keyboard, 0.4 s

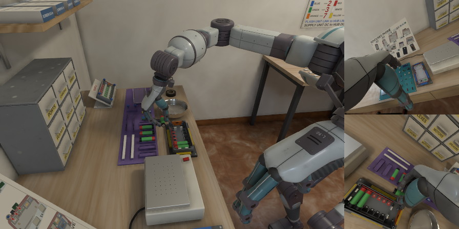R -45 541 756, 39 92 6, -91 40 -11, 13, tips 21 41 153, 34 74 155, 9 75 154. L 193 351 244, 0 100 0, 95 0 31, 119, tips 22 14 152, 30 -130 154, 6 -130 154. Base. Camera 621, 0 56 83, 100 0 0

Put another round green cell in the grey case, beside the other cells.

R> d30 f1 s24 k4 q33 j6 x13
